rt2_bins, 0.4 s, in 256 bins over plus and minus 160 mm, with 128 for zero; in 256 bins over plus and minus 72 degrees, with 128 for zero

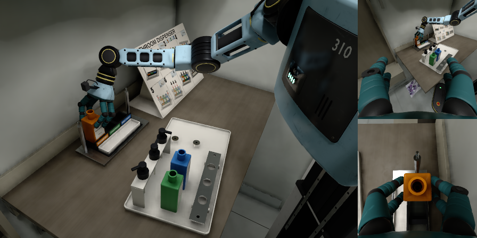R 588 -320 972, 30 47 -83, 84 -54 1, 46, tips 19 -31 131, 19 31 131, -19 31 131, -19 -31 131. L 326 283 1238, 37 -85 -37, -93 -37 -8, 112, tips 19 66 131, 19 -66 131, -19 -66 131, -19 66 131. Base. Camera 374 332 1506, -9 -77 -63, -100 7 5

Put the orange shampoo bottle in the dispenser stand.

0 128 128 128 128 128 128 121 128 123 128 128 133 128 128 133 128 128 122 128 128 128 128 128 128 128 0 128 128 128 128 128 128 128 128 128 128 128 128 128 128 128
